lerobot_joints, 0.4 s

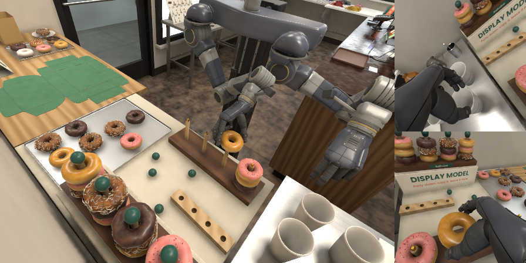R joints -84 48 18 84 -60 -102 90, 371 214 180, 31 39 -86, 78 -62 0, 83, tips 15 -2 125, 23 98 126, 6 93 125, -10 42 57, -22 41 52. L joints 98 76 -53 100 84 -91 -5, 375 485 258, 0 0 -100, -100 1 0, 39, tips 15 -20 125, 24 -74 125, 6 -74 125, -10 -40 66, -21 -39 59. Torso joints 582. Base. Camera 868 415 689, -60 -42 -68, -64 76 9
{"right_j1.pos": -84.4, "right_j2.pos": 48.2, "right_j3.pos": 18.3, "right_j4.pos": 83.7, "right_j5.pos": -59.7, "right_j6.pos": -101.6, "right_j7.pos": 90.3, "right_grip.pos": 86, "right_thumb_x.pos": 15.1, "right_thumb_y.pos": -2.2, "right_thumb_z.pos": 125.2, "right_index_x.pos": 23.3, "right_index_y.pos": 97.9, "right_index_z.pos": 126.4, "right_middle_x.pos": 6.3, "right_middle_y.pos": 93.2, "right_middle_z.pos": 125.5, "right_ring_x.pos": -9.7, "right_ring_y.pos": 41.8, "right_ring_z.pos": 57.4, "right_little_x.pos": -21.8, "right_little_y.pos": 41.2, "right_little_z.pos": 52.1, "left_j1.pos": 98.1, "left_j2.pos": 76.4, "left_j3.pos": -53.5, "left_j4.pos": 100.0, "left_j5.pos": 84.3, "left_j6.pos": -90.6, "left_j7.pos": -4.8, "left_grip.pos": 41, "left_thumb_x.pos": 14.6, "left_thumb_y.pos": -19.8, "left_thumb_z.pos": 124.7, "left_index_x.pos": 24.1, "left_index_y.pos": -73.9, "left_index_z.pos": 125.2, "left_middle_x.pos": 6.4, "left_middle_y.pos": -74.4, "left_middle_z.pos": 125.2, "left_ring_x.pos": -10.3, "left_ring_y.pos": -40.1, "left_ring_z.pos": 65.7, "left_little_x.pos": -21.3, "left_little_y.pos": -39.4, "left_little_z.pos": 59.1, "t1.pos": 582.2, "forward.pos": 0.0, "left.pos": 0.0, "turn_left.pos": 0.0}

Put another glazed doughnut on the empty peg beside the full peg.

{"right_j1.pos": -84.5, "right_j2.pos": 46.1, "right_j3.pos": 18.7, "right_j4.pos": 83.7, "right_j5.pos": -58.8, "right_j6.pos": -100.2, "right_j7.pos": 91.9, "right_grip.pos": 69, "right_thumb_x.pos": 15.0, "right_thumb_y.pos": 0.4, "right_thumb_z.pos": 125.3, "right_index_x.pos": 23.2, "right_index_y.pos": 96.3, "right_index_z.pos": 126.4, "right_middle_x.pos": 6.3, "right_middle_y.pos": 89.3, "right_middle_z.pos": 125.5, "right_ring_x.pos": -9.8, "right_ring_y.pos": 42.0, "right_ring_z.pos": 57.2, "right_little_x.pos": -21.1, "right_little_y.pos": 40.4, "right_little_z.pos": 52.7, "left_j1.pos": 98.1, "left_j2.pos": 76.4, "left_j3.pos": -53.5, "left_j4.pos": 100.0, "left_j5.pos": 84.3, "left_j6.pos": -90.6, "left_j7.pos": -4.8, "left_grip.pos": 41, "left_thumb_x.pos": 14.7, "left_thumb_y.pos": -19.9, "left_thumb_z.pos": 124.7, "left_index_x.pos": 24.1, "left_index_y.pos": -74.0, "left_index_z.pos": 125.2, "left_middle_x.pos": 6.3, "left_middle_y.pos": -74.4, "left_middle_z.pos": 125.1, "left_ring_x.pos": -10.3, "left_ring_y.pos": -40.1, "left_ring_z.pos": 65.7, "left_little_x.pos": -21.7, "left_little_y.pos": -39.4, "left_little_z.pos": 58.5, "t1.pos": 582.1, "forward.pos": 0.0, "left.pos": 0.0, "turn_left.pos": 0.0}
